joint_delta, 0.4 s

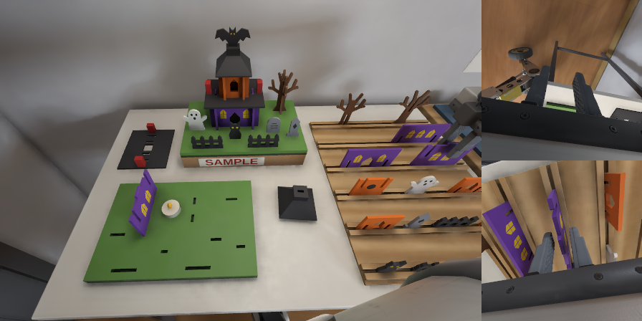R joints 78 99 -87 92 -88 81 -82, 303 -573 75, 0 0 -100, -97 26 0, 24. L joints 118 89 -108 118 95 -99 -76, 331 401 167, 0 0 -100, 97 -26 0, 34. Torso joints 349. Base. Head -17 50. Camera 114 -22 438, 61 -19 -77, -29 -96 0

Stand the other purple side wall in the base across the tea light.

R500500500501500500500476
